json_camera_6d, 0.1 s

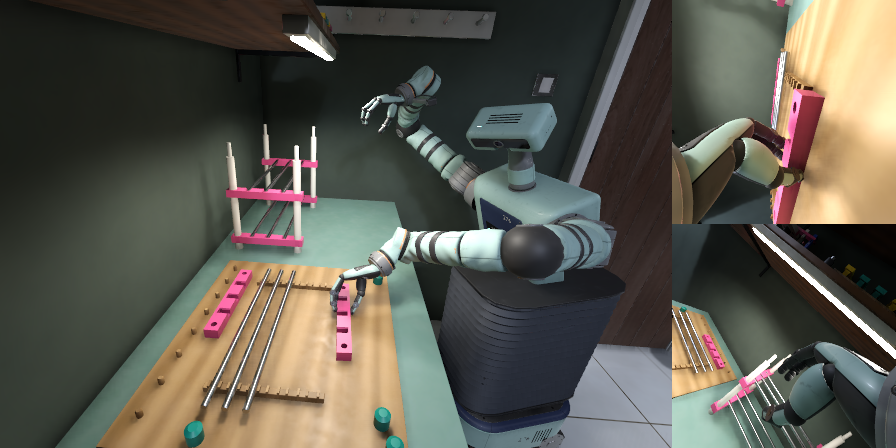R 110 -283 909, -43 87 24, -83 -27 -49, 43, tips 9 10 104, 18 66 105, 3 66 105. L 22 194 731, -26 95 -20, 96 27 5, 26, tips 13 -24 106, 19 -62 108, 2 -63 110. Base. Camera 512, 4 -90 -42
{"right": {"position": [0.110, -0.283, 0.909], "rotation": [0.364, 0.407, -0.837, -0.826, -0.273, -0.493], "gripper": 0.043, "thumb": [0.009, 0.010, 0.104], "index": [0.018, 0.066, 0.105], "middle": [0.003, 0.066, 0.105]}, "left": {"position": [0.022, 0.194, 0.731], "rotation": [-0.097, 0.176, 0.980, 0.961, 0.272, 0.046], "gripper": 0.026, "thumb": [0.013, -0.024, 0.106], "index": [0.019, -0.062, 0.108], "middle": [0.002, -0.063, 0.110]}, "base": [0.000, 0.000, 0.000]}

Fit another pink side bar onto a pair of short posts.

{"right": {"position": [0.110, -0.283, 0.908], "rotation": [0.364, 0.408, -0.837, -0.826, -0.273, -0.493], "gripper": 0.043, "thumb": [0.009, 0.010, 0.104], "index": [0.018, 0.066, 0.105], "middle": [0.003, 0.065, 0.105]}, "left": {"position": [0.022, 0.192, 0.729], "rotation": [-0.097, 0.175, 0.980, 0.961, 0.271, 0.047], "gripper": 0.012, "thumb": [0.014, -0.039, 0.102], "index": [0.019, -0.056, 0.108], "middle": [0.002, -0.055, 0.108]}, "base": [0.000, 0.000, 0.000]}
